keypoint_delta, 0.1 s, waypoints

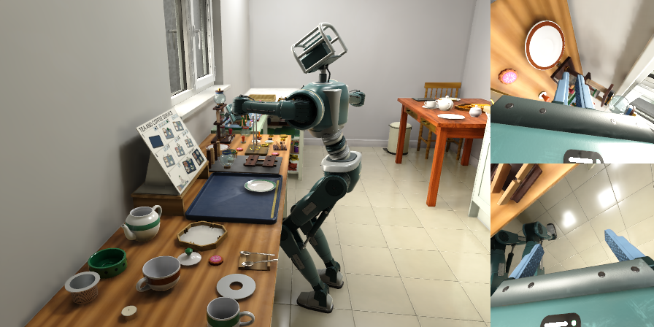R 382 539 2263, 0 100 0, 47 0 88, 110. L -126 475 2173, -51 62 59, -41 -78 47, 13. Base. Camera 1411, -1 33 95, 100 2 0

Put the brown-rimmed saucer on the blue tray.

R500500500 L500554502498499500498499500 B500500500
